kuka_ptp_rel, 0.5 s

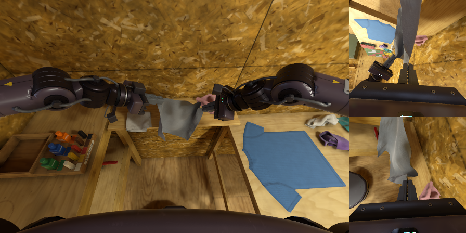R joints 107 66 -108 125 -44 -4 60, 498 -125 1222, 44 48 -76, 89 -15 42, 2. L joints 121 65 -124 128 -20 5 -87, 482 55 1286, 40 -74 -54, 89 46 2, 2. Torso joints 931. Base. Head 0 52. Camera 131 0 1636, 62 0 -79, 0 -100 0

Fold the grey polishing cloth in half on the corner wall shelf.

R: PTP_REL {A1 6.79, A2 -4.89, A3 -0.45, A4 -0.86, A5 -11.24, A6 -0.88, A7 1.21}
R: GRIP(0.0)
L: PTP_REL {A1 -8.72, A2 0.93, A3 0.22, A4 -5.18, A5 9.02, A6 7.56, A7 -26.07}
L: GRIP(0.3)
